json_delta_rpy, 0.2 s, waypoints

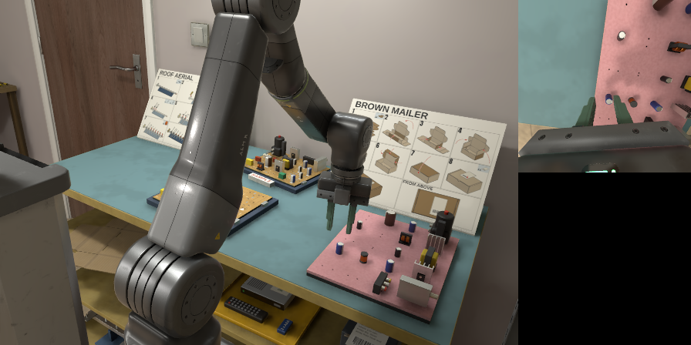R 508 -86 78, 0 0 -100, 26 -97 0, 33. Base. Camera -286 -362 568, 77 49 -41, 54 -84 3

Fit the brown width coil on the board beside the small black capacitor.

{"arm": {"position": {"x": -8.5, "y": -48.0, "z": -6.7}, "rotation": {"roll": 0.0, "pitch": 0.1, "yaw": -8.5}}, "base": {"forward": 0.0, "left": 0.1, "turn_left": 0.0}}
